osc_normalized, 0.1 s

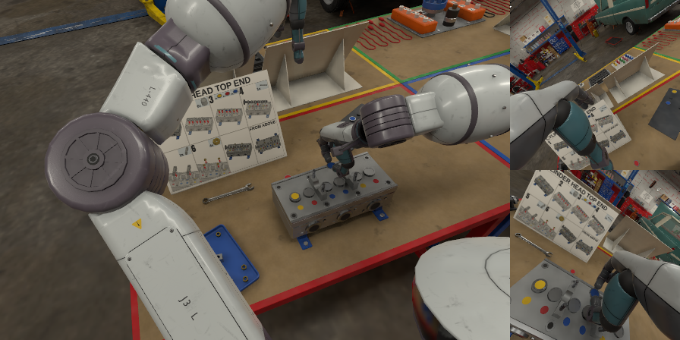R 631 -74 162, 0 0 -100, 100 0 0, 7, tips 24 37 133, 26 75 136, 9 55 81. L 804 -16 438, 0 0 -100, -100 0 0, 119, tips 22 14 152, 30 -130 154, 6 -130 154. Base. Camera 169 248 752, 66 -16 -73, -32 -94 -9

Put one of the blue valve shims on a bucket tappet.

[-0.036, 0.032, -0.062, 0.000, 0.000, 0.000, 1.00, 0.000, 0.000, 0.000, 0.000, 0.000, 0.000, 0.000, 0.000, 0.000, 0.000, 0.000, 0.000, 0.000, 0.000, 0.000, -1.00, 0.000, 0.000, 0.000, 0.000, 0.000, 0.000, 0.000, 0.000, 0.000, 0.000, 0.000, 0.000]
